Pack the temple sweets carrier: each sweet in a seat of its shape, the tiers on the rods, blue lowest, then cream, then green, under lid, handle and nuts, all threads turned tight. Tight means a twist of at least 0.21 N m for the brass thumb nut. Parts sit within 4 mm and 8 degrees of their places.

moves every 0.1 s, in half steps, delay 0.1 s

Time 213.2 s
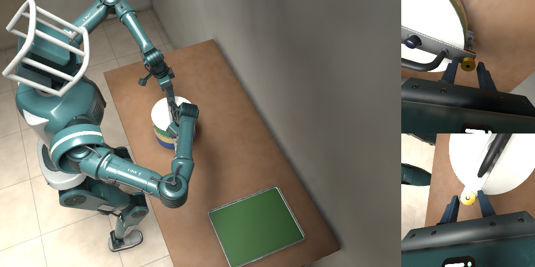C558 R471817453474594523566499575040e475763366 L464818505520598507469499595040e410744560

R502502500493500493500 L500504500496500509500
R502502500487500485500 L500504500495500515500
R500502500482500480500 L498502500493500523500
R500502500478500475500 L498500500491500523500
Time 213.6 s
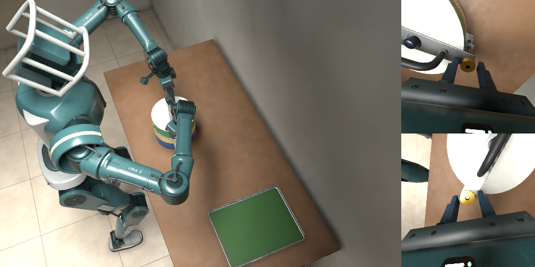C558 R471818453481597517566499575040e476761368 L463819505512599505469499595040e411745560

R500500500478500475500 L500498500493500517500
R500498500480500478500 L500498500496500511500
R500498498485500485500
R502500498492500490500
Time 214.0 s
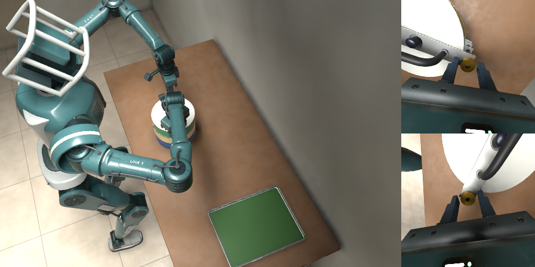C558 R471818453498600502566500575040e479757376 L463818505500600500469500595040e413747559

R500500500
hold
R500500500
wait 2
R500500500500500500483 L500500500500500500483
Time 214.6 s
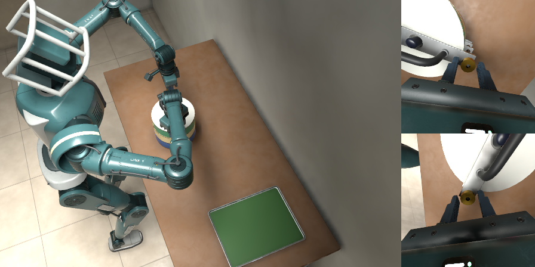C558 R471818453501600500566499575040e479756378 L463818505500600500469500595040e413747559

hold
hold
hold
R500500500500508500500 L500500500500508500500
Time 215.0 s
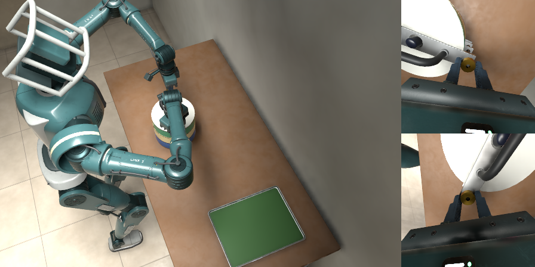C558 R471818453501600500566500575029e479756378 L463818505500600500469500595029e413747559

R500500500500546500493 L500500500500542500500
R500500500500588500504 L500502500500580500500
R500500500500610500500e500496500 L500502500500602500500
R500500500500614500500 L500502500500606500500
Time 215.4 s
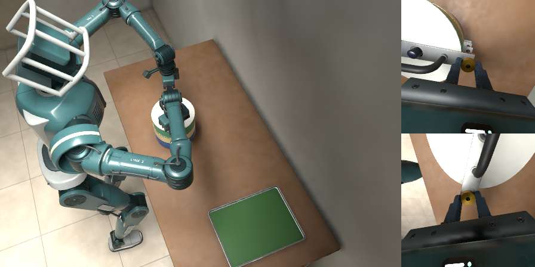C558 R471818453501600500586500551029e479757378 L463818505500600500497499600029e413747559

R500500500498614500500 L500502500498606498500
R502500500498614500500 L500502500498606498500e498502502
R502500500500614500500e500498502 L500502500500606500500
R502500500500614500500 L500502500500606500500
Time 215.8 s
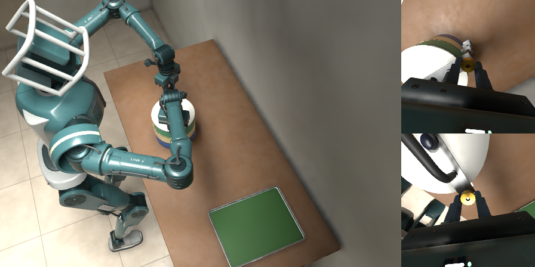C558 R471818453500600499596500472029e480757379 L463818505501600500567500574029e412749559

R502500500500614500500 L500502500500606500500
R502500500500614498500 L500502500500606500500
R502500500498614498500e500496498 L500502500500606500500
R502500500498614500500 L500502500500606500500
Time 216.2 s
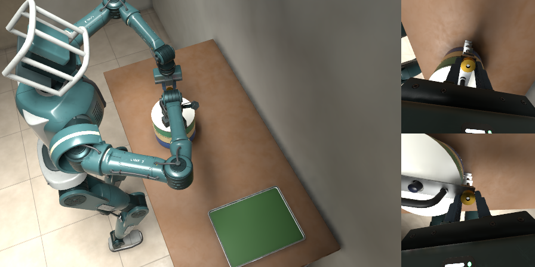C558 R471818453500600500545500411029e480757378 L463818505500600500600500507029e413750559

R502500500498614500500 L500502500500606500500
R502500498498616500500 L500502500500606500500
R502500498498616500500 L500502500498606500500e500500500
R502500498498608500500 L500502500498606500500
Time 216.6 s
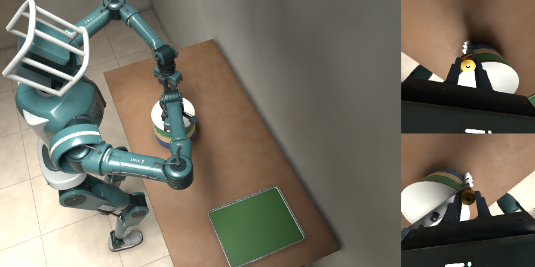C558 R471818453499600500465500406029e479757378 L463818505500600500577500436029e413751560

R502500498498568500500 L500502500498606498500
R502500498498526500500 L500502500500606498500
L500502500500606500500
L500502500500600500500
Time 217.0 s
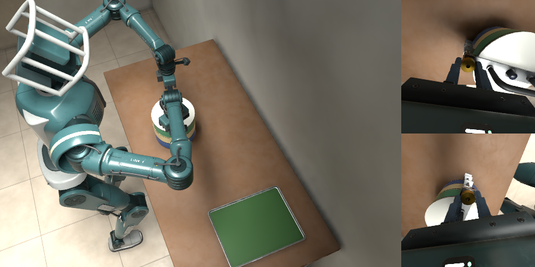C558 R471818453500600501424500435029e479758378 L463818505500600500511500401029e413752560

L500502500500564500500
hold
L500502500500504500500
hold
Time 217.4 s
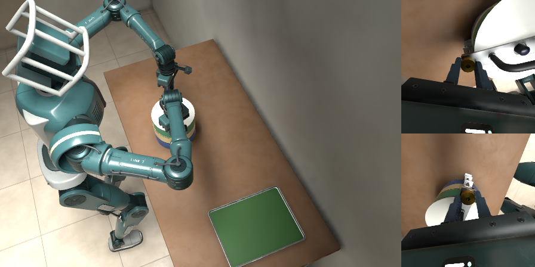C558 R471818453500600500424500436029e479758378 L463818505500600500465500407029e413753560

hold
R503500496500500500510 L500502500500498500510
R503500496500500500508 L500502500500498500508
L500500500
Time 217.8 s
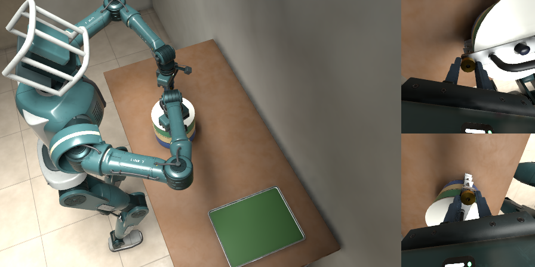C558 R471818453500600500423500436035e479758378 L463819505500600500464500407035e413753560

hold
L500498500500494500500
L500498500500456500500e500488498
R500500500500492500500e500492502 L500500500500416500500
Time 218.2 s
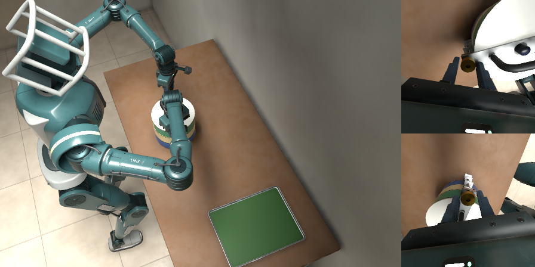C558 R471818453500600501423500436037e479758378 L463819505500600500466500406037e413753560

R500500500500456500500 L500500500500396500500
R500500502500416500500 L500500500500392500500
R500500500500396500500 L502498500500392500500
R500502500500392500500 L500500500500392500500e500490500
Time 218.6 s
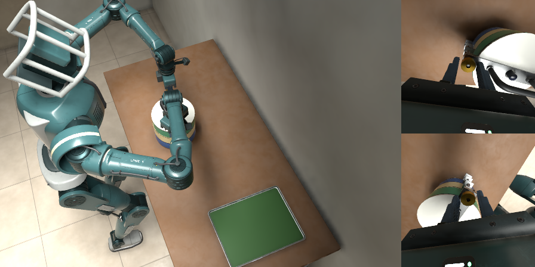C558 R471818453500600500446500416037e479757378 L463818505500600500532500405037e412752560

R500500500500392500500 L500500500500392502500
R500500500500390500500 L500500500500390500500
R500502500500390500500 L500502500500390500500
R500500500500392500500 L500500500500392500500
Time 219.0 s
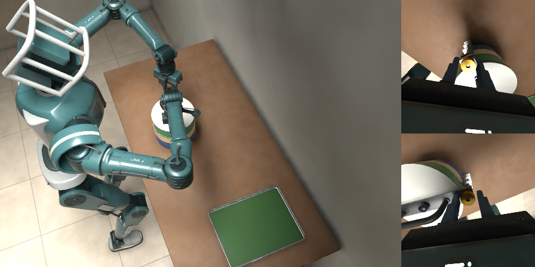C558 R471818453500600500521500402037e480757379 L463819505500600500590500456037e413750560

R500500500500392500500e500494500 L500498500500392500500e500490498
R500500500500390500500 L500500500500390500500
R500500500500390500500 L500500500500390500500
R500500500502392500500 L500500500500392500500
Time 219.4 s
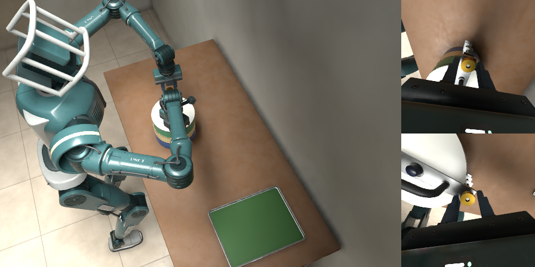C558 R471818453500600499584499446037e480756379 L463818505501600500595499532037e413749559

R500500500502392502500 L500500500500392500500
R500500500500392500500 L500500500500392500500e500490498
R500500500500390500500 L500500500500390502500
R500500500500390500500e500492500 L500498500500390502500
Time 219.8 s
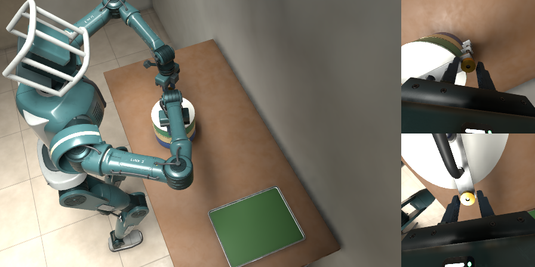C558 R471818453500600500598500521037e480757379 L463819505501600500545499590037e413748559

R500500500500392500500 L500500500500392500500
R500500500500392500500 L500500500500392500500
R500500500500390500500 L500500500500390500500
R500500500500392500500 L500498500500392500500e501488496
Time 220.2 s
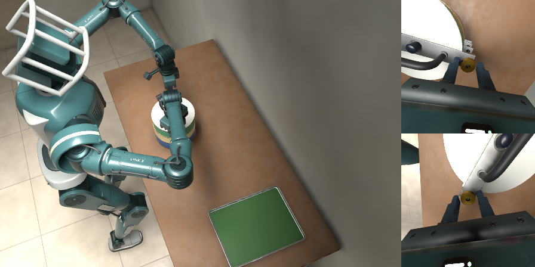C558 R471818453501600500554500584037e479756379 L463818505500600500468500595037e413747559

R500500500500392502500 L500500498500392500500
R500500500500392502500 L500500498500392502500
R500500500500390500500e500496500 L500500500500390502500
R500500500500390500500 L500500500502398502500
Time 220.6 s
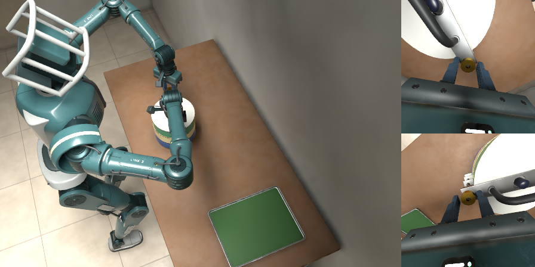C558 R471818453500600500479500598037e479757378 L463818505500600500410500544037e413745558

R500500500500392500500 L500500500500434500500
R500500500502400500500
R500500500502434500500 L500500502500496500500
R500500500500474500500
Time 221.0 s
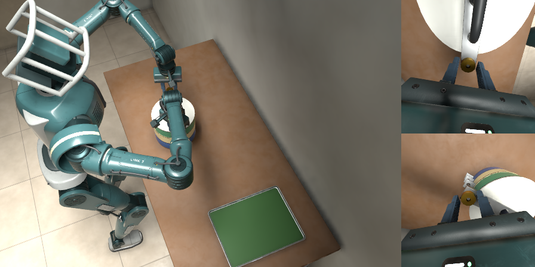C558 R471818453500600501417500556037e479757378 L463818505500600500400500497037e413744558

hold
hold
R500500500500500500486 L500500500500500500486
hold
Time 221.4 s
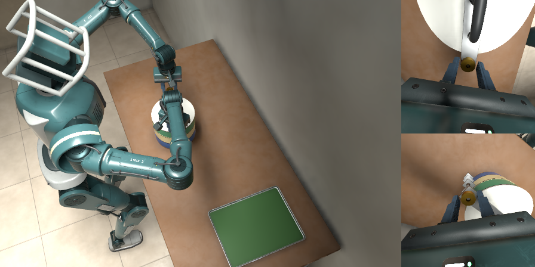C558 R471818453500600501411500546037e479757378 L463818505500600500400500497037e413744558

hold
hold
R500500500500524500500
R502500500500566500500e500494500
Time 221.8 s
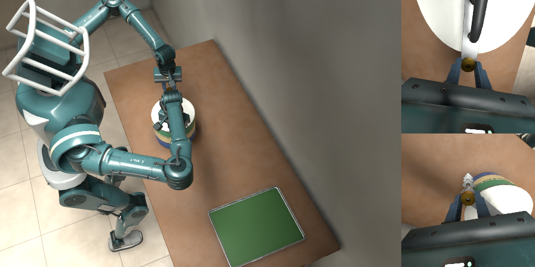C558 R471818453500600501411500545027e479757378 L463818505500600500400500497028e413744558

R502500500500598500500 L500500500500524500500
R502500500498608500500 L500500500500566500500
R502500500498610500500 L500500500500596500500
R502500500500608500500 L500500500500606500500
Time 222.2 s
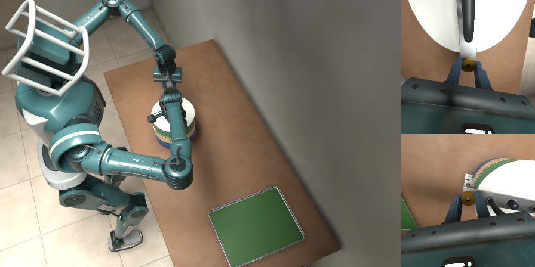C558 R471818453500600501452500588027e479756378 L463818505500600500402500518027e413745558

R502500498500608498500e500494500 L500500500500608500500e498502502
R502500498498610498500 L500500500500610500500
R502500498498610500500 L500500500500610500500
R502500498500610500500 L500500500498608500500
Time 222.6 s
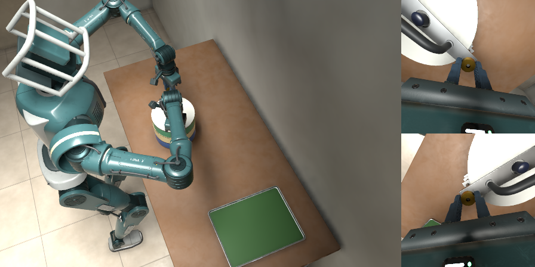C558 R471818453500600500528500596027e479756378 L463818505500600501442499582027e413746558

R502500498500608500500 L500500500498608498500
R502500498498608500500 L500500500498610498500e497504504
R502500498498610500500 L500500500500610500500
R500500498498610500500e500494500 L500500500500608500500
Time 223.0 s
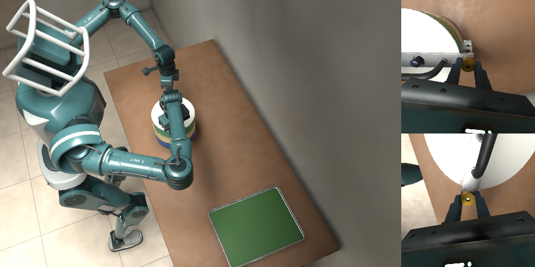C558 R471818453500600500587500549027e479757378 L463818505501600500517500599027e413748559

R500500498498610500500 L500500500500608500500
R500500498498610500500 L500500500500608500500e497502504
R500500498498610500500 L500500500500608500500
R500500498498608500500 L500500500500610500500
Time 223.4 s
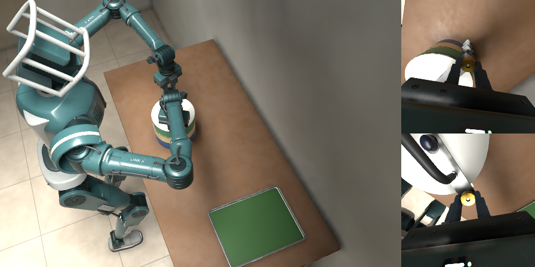C558 R471818453500600500596500472027e479756379 L463818505500600500581500558027e413749559

R500500498498608500500 L500500500498610500500
R500500498498608500500 L500500500498608500500
R500500498498610500500 L500500500500608498500e500502500
R500500498498610500500 L500500500500610498500
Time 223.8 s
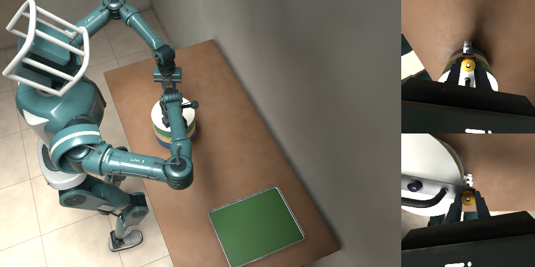C558 R471818453500600500548500412027e480757379 L463818505500600500599500484027e413751560

R500500498498610500500e500494500 L500500500500610500500
R500500498498610500500 L500500500500608500500
R500500498498610500500 L500500500498608500500
R500500498498608500500 L500500500498608500500
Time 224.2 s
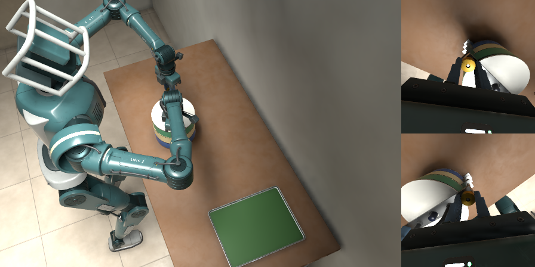C558 R471818453500600500471500404027e479757378 L463818505500600500558500419027e413751560

R500500498498586500500 L500500500498610500500
R500500498498544502500 L500500500500610498500e498498502
Re500494500 L500500500500586498500
L500500500500544500500
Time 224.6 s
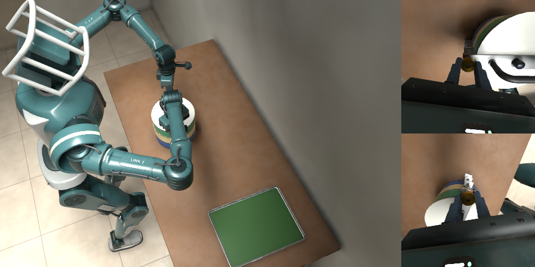C558 R471818453500600500423500436027e479758378 L463819505500600500484500401027e413752560

R500500500500500500500
hold
hold
R500500498500498500510 L500500500500500500510
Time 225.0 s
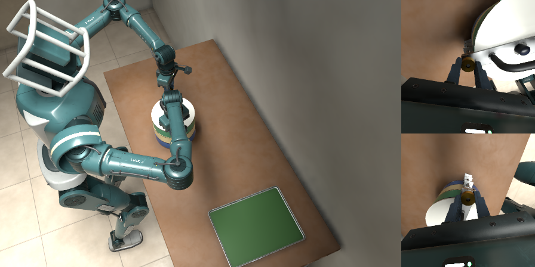C558 R471818453500600500423500436027e479757378 L463819505500600500465500406027e412752560

hold
R500500500
hold
L500500500500476500500
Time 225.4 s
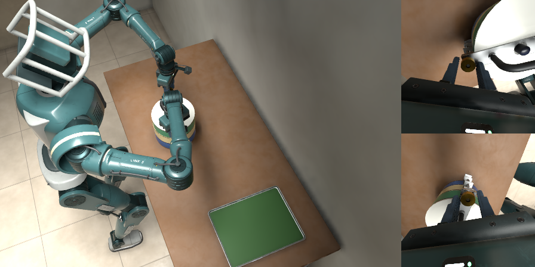C558 R471818453500600500423500436037e479757378 L463819505500600500465500406037e412752560

L500500500500434500500
R500500500500478500500 L500500500500404500500
R500500500500436500500 L500500500500394500500e500494500
R500500500500404500500 L500500500500392502500
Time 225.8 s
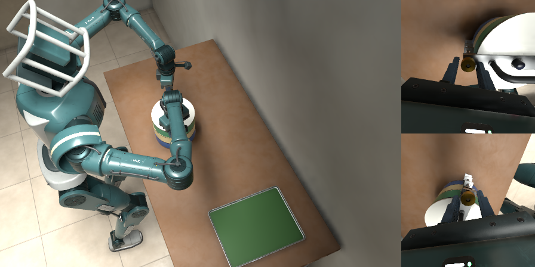C558 R471818453500600500427500432037e479757378 L463819505500600500504500400037e412752560

R500500500500392500500 L500500498500390500500
R500500500500390500500 L500502500500390500500
R500500500500390500500 L500500500500392500500e498492502
R500500500500392500500 L500500500500390500500
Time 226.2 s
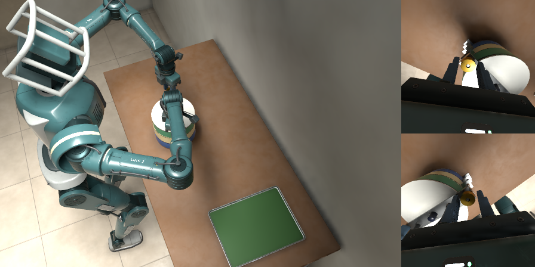C558 R471818453500600500491500400037e479757379 L463819505500600500573500432037e413751560

R500500500500392500500 L500498500500390500500
R500500500502390500500 L500500500500392500500
R500500500502390500500e500494500 L500500500500392500500e500492498
R500500500500392500500 L500500500500392500500
